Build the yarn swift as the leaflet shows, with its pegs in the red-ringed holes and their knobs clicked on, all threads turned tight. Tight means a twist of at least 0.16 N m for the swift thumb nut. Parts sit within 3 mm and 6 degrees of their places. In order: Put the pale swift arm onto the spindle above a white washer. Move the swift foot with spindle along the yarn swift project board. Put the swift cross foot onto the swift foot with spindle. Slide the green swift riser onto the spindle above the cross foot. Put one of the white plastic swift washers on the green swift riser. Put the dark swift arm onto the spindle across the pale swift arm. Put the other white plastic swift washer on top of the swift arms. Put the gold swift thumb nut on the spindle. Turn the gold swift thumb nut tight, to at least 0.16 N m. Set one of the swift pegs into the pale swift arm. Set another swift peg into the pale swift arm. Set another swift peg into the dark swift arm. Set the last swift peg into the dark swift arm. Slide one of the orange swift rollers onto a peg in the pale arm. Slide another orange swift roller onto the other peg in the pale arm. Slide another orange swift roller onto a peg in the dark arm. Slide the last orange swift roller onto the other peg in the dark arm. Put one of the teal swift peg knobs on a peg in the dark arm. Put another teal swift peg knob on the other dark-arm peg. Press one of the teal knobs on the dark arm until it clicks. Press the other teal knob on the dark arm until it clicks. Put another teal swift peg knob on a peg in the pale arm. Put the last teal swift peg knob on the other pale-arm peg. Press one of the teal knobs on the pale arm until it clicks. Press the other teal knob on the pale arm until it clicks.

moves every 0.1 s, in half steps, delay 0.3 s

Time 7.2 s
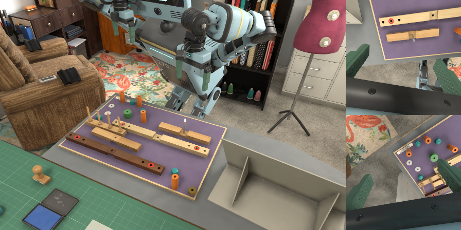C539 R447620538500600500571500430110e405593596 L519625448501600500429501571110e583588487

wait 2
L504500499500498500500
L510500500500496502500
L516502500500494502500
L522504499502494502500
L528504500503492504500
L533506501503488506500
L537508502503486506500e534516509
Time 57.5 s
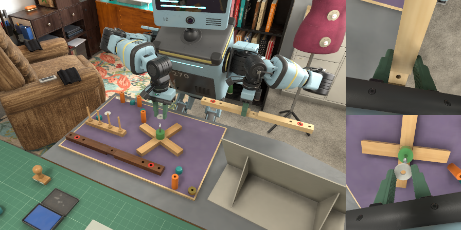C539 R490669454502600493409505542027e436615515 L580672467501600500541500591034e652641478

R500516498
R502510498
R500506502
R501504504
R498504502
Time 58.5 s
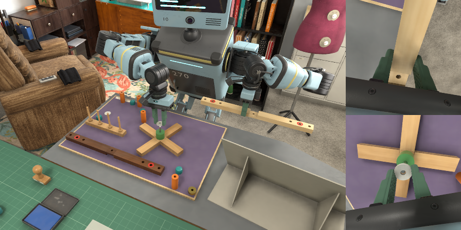C539 R490677454504599489409509541027e434618515 L580672467501600500541500591034e652641478

R499516504
R499516504
R498510502
hold
R500502502500500500500
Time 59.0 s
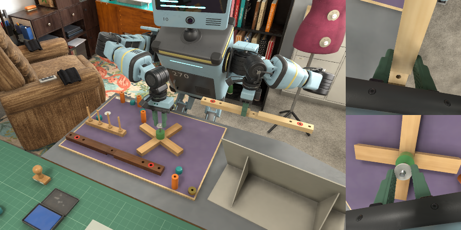C539 R490680454504599489409509542027e433619514 L580672467501600500541500591034e652641478

hold
R500504502502500500500
R498518500511500504500
R500532500517500507500
R500532500517500505500
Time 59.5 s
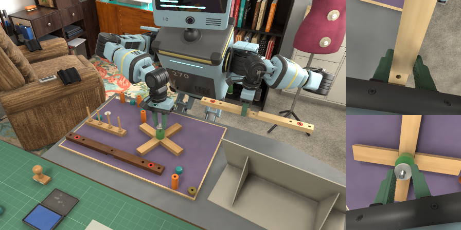C539 R490681454504599488409509541027e433620514 L580672467501600500541500591034e652641478

R500522500511500504500
hold
hold
R500502500
hold
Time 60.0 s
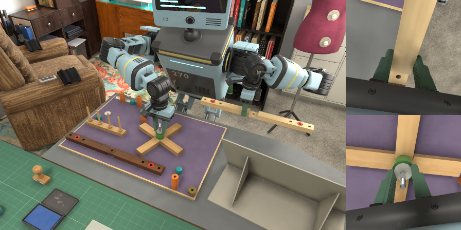C539 R490687454500600500409500542027e438623510 L580672467501600500541500591034e652641478

R500502500500500500520
hold
hold
hold
R500494500
R500470500
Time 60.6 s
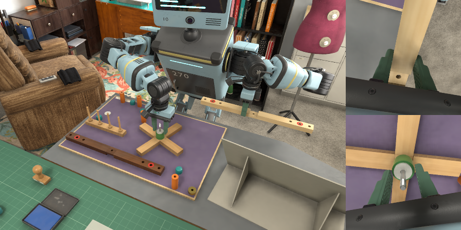C539 R490688454500600500409500542047e438624510 L580672467501600500541500591034e652641478

R498440500
R495418509
R488412524e488448528 L496498499
R469428561 L473496494500496500500
R452452594 L444492488500492500500
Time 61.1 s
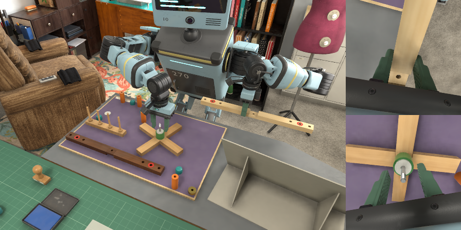C539 R490679454500600500409500542047e438618512 L580672467501600500541500591034e652641478

R441476614 L410488482500488500500
R438494621 L385486477500486500500e394470415
R440510621 L373486475500484500500e378466420
R443522616 L372484473498484500500
R456536592 L372486471498484500500
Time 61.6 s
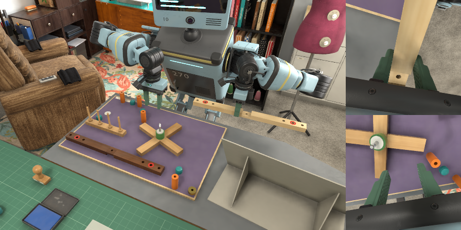C539 R479665476500600499409500542047e420609530 L566671464501600500535499594034e636636462

R473542559 L370488472498484500500
R488528528 L370490472500484500500e378476472
R495510509 L372490471500482502500
L372490471498482502500
L370494472498484502500
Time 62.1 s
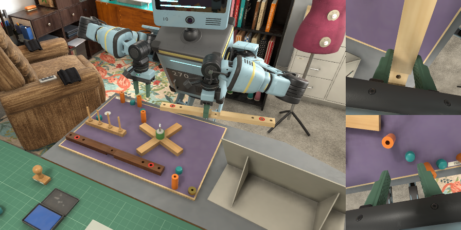C539 R468673499500600499409500542047e406613545 L531667457501600500520500598034e602630449

L370500472498484500500
L378506472498484500500e384490522
Re502494502 L406514478498488502500
L437520483498492502500
L470514490
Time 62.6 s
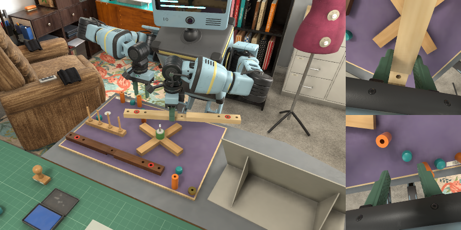C539 R467673500500600500409500542047e406614545 L496666449501600501504499600034e568627451

L493506495498498500500
hold
L502498498
hold
hold
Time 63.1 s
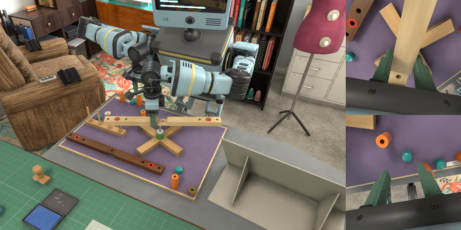C539 R467673500500600500409500542047e406613545 L485669447500600499498501600034e560628453

L497502509497500496500
L492504515493500493500
L486508524491500491500
L482512529493500491500
L486514524495500493500
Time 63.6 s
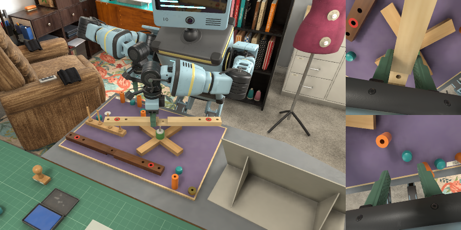C539 R467673500500600500409500542047e406613545 L484670448502600497498503600034e558627454

L491514518
L497518509
L498520502
L500516498
L502508498
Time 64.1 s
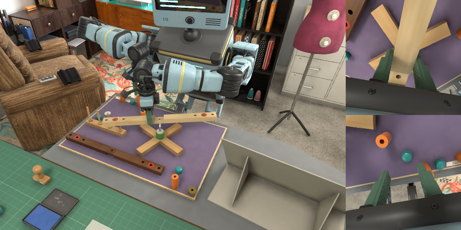C539 R467673500500600500409500542047e406613545 L481673453507600493498507600034e553628455

L500504500
L498502502
L498502502
L502502502
L502506502
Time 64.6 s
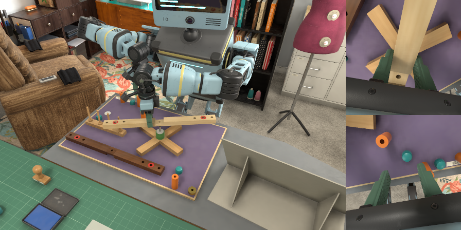C539 R467673500500600500409500542047e406613545 L481677453507600493498507600034e553630455

L500508500
L496510501498500498500
L494510503
L497514505498500498500
L497516505500500500500
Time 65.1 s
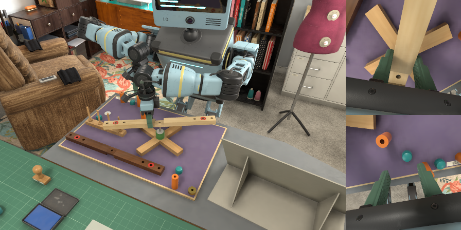C539 R467673500500600500409500542047e406613545 L481678453507600493498507600034e553631455

L500510500507500505500
L502500498512500510500
L504496497507500509500
hold
hold
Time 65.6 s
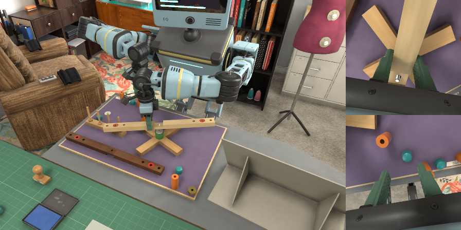C539 R467673500500600500409500542047e406613545 L480681454505600495499505600034e555633454

hold
L500512498502500500500
L500524498
L502526498503500504500
L502516500503500504500
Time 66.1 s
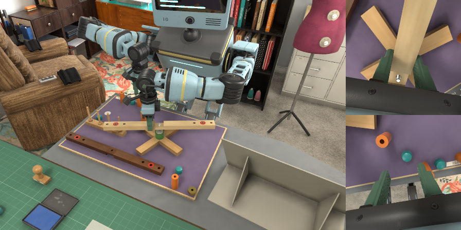C539 R467673500500600500409500542047e406613545 L480681454502600497499503600034e556634453

L502508500502500502500
hold
hold
hold
L500500498500500500518
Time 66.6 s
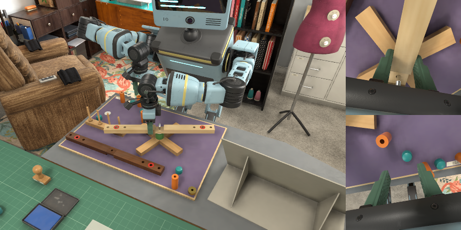C539 R467673500500600500409500542047e406613545 L481686454500600499498501600034e557637452

hold
L500500500
hold
L500486502
L500464500e500474502
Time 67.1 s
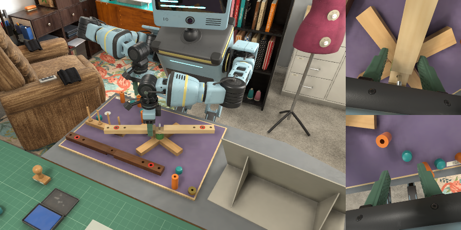C539 R467673500500600500409500542047e406613545 L481686453500600499498501600052e557637452

L511446504
L529440516
L557446528502500500500
L583464540
L588486543
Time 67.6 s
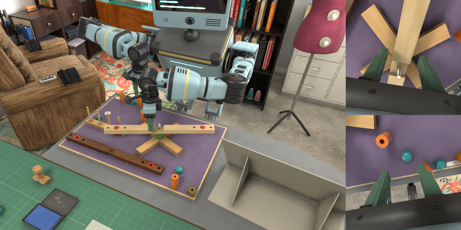C539 R467673500500600500409500542047e406613546 L485675456500600499498501600052e560631452

L570504536502500500500e565496488
L542512522e540500494
L518510509
R500500500
hold
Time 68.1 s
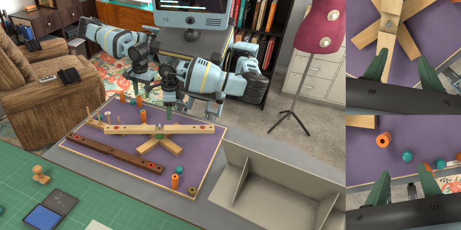C539 R468673500500600500409500542047e406613546 L502673464499600500498500600052e576629449

hold
B500501500
B501504502
B503509505
B505515508
B506520509
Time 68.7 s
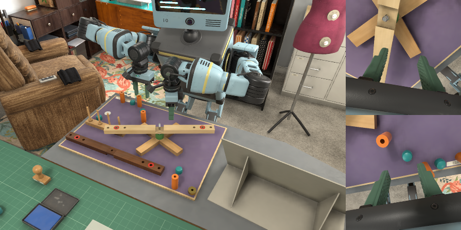C539 R468673499500600500409500542047e407613545 L502673464500600500498500600052e577630448

B507524511
B509527514
B510530516
B510533517
B510536517
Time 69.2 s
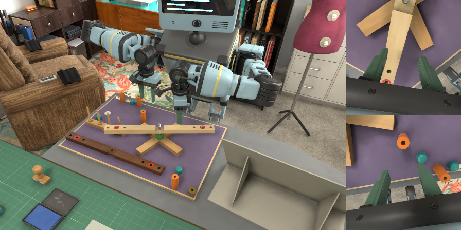C539 R478673490500600500408500539047e416613532 L513673456500600500495500600052e590630442

B511537518
B512537518
B512537519
B511537519
B511536518
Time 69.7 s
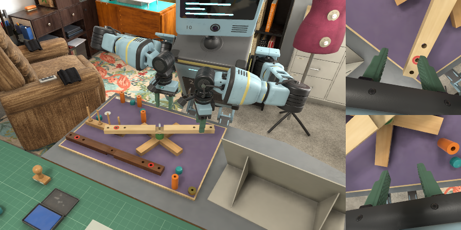C539 R498673474500600500405500533047e434613511 L536673442500600500488500599052e614630433

B510534516
B509531515
B508527514
B508524512
B506520510
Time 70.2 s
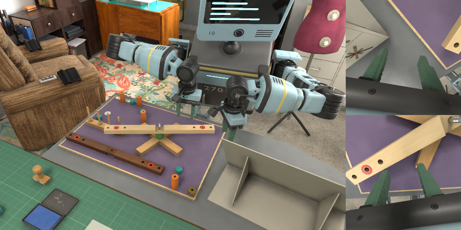C539 R520673458500600500404500526047e454613492 L560673429500600501482499598052e638630425

B505515507
B503510505
B502505503
hold
hold
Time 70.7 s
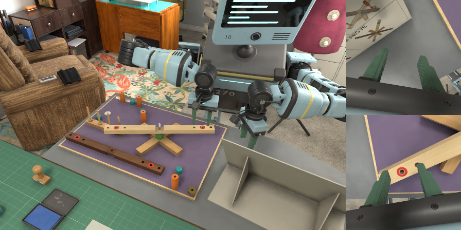C539 R533673450500600500403500523047e464613482 L574673422500600501478499598052e650630422

hold
hold
hold
R483502495500510500504
R460504490500524500500
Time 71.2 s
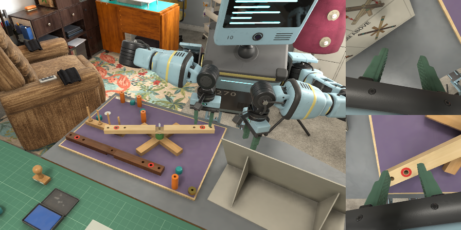C539 R534673449500600500403500522047e464613482 L575673422500600500478500598052e651630422

R429506485500542500500
R406508478500558500500
R389510473500568500500
R380512470500574500500
R376514471500576502500
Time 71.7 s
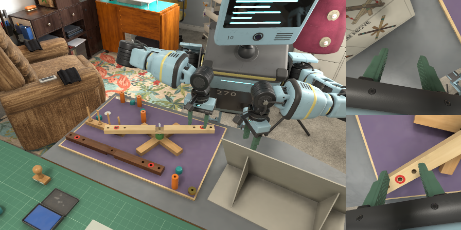C539 R523674447500600500410500544051e457617489 L575673422500600500478500598052e651630422

R378516470500576502500
R378518470500576502500
R376520471498576502500
R378522470498574502500
R380524470500572500500
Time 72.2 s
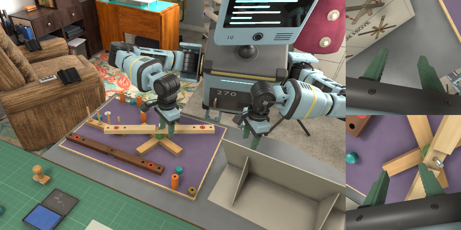C539 R487678438500600500466500594051e447625503 L575673422500600500478500598052e651630422

R387528473500570500500
R399530475498562502500
R426532481498544502500
R455530487498528502500
R481520493
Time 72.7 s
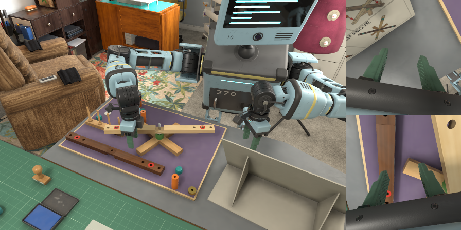C539 R459684432501600501525499597051e444631507 L575673422500600500478500598052e651630422

R495506497500504502500
hold
hold
R502524500500498500500
R502544500
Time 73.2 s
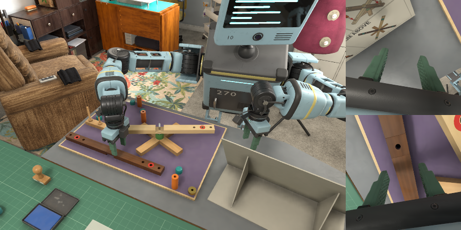C539 R450690429500600500543500590051e444633506 L575673422500600500478500598052e651630422

R500550500e499510496
R500538500
R502522500
hold
hold
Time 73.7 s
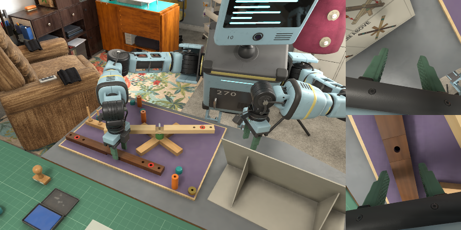C539 R451698429500600501542500591051e444635505 L575673422500600500478500598052e651629422

hold
R500500500500500500460
R500500500500500500460
R500500500500500500460
R500500500500500500466
hold
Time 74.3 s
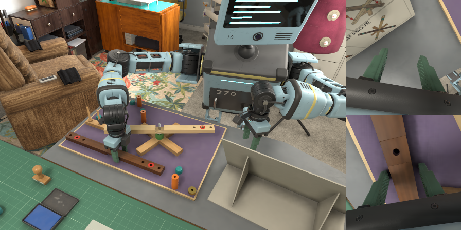C539 R451699429500600500542500591038e444635505 L575673422500600501478500598052e651629422

hold
R500486500500498500500
R500458502500496500500
R513428508498484500500
R532404521500462500500
R550404533500438500500
R563416541500420500500e499474522
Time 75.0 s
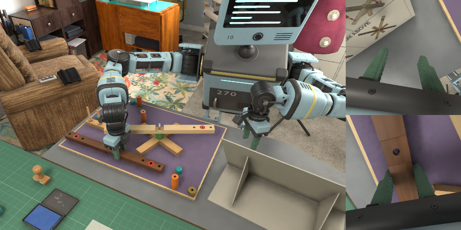C539 R452691430500600500537500593033e443633506 L575673422500600501478499598052e651629422

R570438548502412500500e499478522
R570452548502410500500e499486518
R572464548502408500500e497492519
R572472550502408500500e498496512
R570480550502410500500e499496508
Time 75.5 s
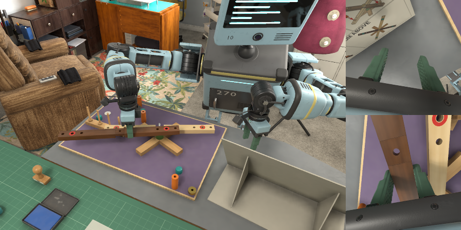C539 R466673440500600499475501597033e443628513 L575673422500600501478499598052e651630422

R572488548500410500500e499494508
R570496546500412500500
R568504544500416500500
R556514536502432500500
R538524524500454500500
